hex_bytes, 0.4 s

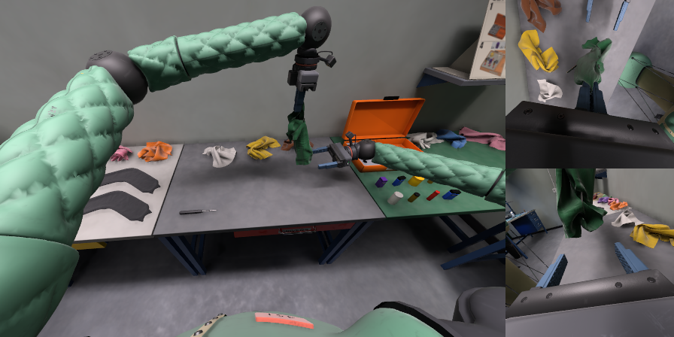R 280 489 557, -98 17 -8, -8 1 100, 89. L 153 258 561, 0 100 0, 9 0 -100, 3. Base. Head -5 44. Camera 1441, 0 70 71, 100 0 0

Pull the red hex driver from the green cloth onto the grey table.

80080080080080080031C800800800800800800FB7800800800800800
